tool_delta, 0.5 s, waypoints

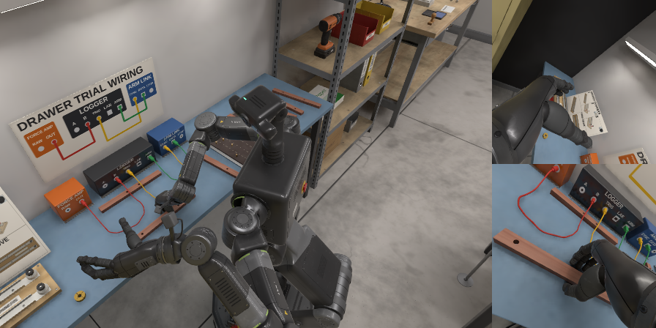R -322 1155 853, -5 100 -6, -76 0 65, 39, tips 15 20 125, 21 74 126, 4 74 125, -13 74 122, -28 76 109. L -320 686 432, -81 14 57, 56 -9 82, 96, tips 15 12 123, 21 -106 124, 4 -106 125, -13 -107 122, -28 -104 102. Base. Camera 1994, 0 71 70, 100 0 0

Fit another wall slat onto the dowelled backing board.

R500500503500500500488t500507500i500494500m500495500r500495500l500494500 L500500500 B500500500
